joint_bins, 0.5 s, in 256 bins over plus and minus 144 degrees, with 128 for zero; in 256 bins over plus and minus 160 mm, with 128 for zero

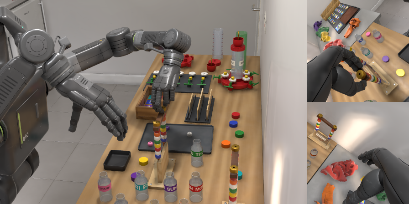R joints 134 59 -78 99 -87 103 -140, 436 -303 432, 0 0 -100, 100 0 0, 96, tips 15 -12 123, 21 106 124, 4 106 125, -13 107 122, -28 104 102. L joints 110 43 -89 79 133 -87 -65, 489 167 245, 0 0 -100, 26 96 0, 29, tips 15 -25 124, 24 -69 125, 6 -69 125, -10 -40 66, -22 -39 60. Torso joints 234. Base. Camera 745 -1081 914, -20 87 -46, 98 20 -5

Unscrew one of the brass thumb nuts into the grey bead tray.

128 128 128 128 128 128 128 255 128 128 128 128 128 128 128 128 128 128 128 128 128 128 128 128 128 128 128 128 128 128 34 128 122 128 128 134 128 128 135 128 128 128 128 128 128 128 128 128 128 128
